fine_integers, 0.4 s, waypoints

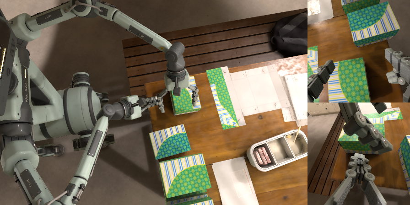R 589 -115 90, 77 22 -60, 0 -94 -34, 0. L 666 -169 117, 1 -58 -81, -100 -1 0, 116. Camera 534 -348 969, 4 25 -97, 98 -19 0
58853,-11491,8963,-25518,2148,-11957,0,66558,-16901,11696,18761,-18578,6038,11600

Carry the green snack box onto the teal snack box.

58871,-11492,8974,-25522,2148,-11961,0,71633,-2579,9770,19005,-19432,5166,11600
